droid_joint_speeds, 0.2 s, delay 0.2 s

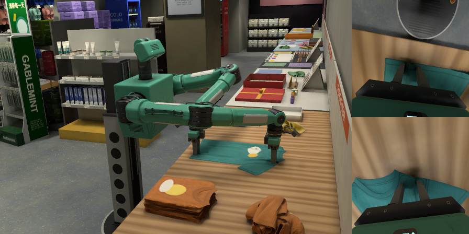R joints 94 15 -105 60 -80 80 -136, 741 -94 14, 1 0 -100, 1 -100 0, 35. L joints 103 1 -106 115 -84 70 -69, 359 -97 15, 0 0 -100, 0 100 0, 32. Torso joints 502. Base. Camera 891 -1685 727, -35 89 -30, 93 36 -5

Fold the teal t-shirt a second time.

[0.00, -0.01, 0.01, 0.00, 0.00, 0.00, 0.01, 0.80, 0.00, 0.03, -0.01, 0.03, -0.01, 0.00, 0.00, 0.80, 0.000, 0.000, 0.000, 0.00]
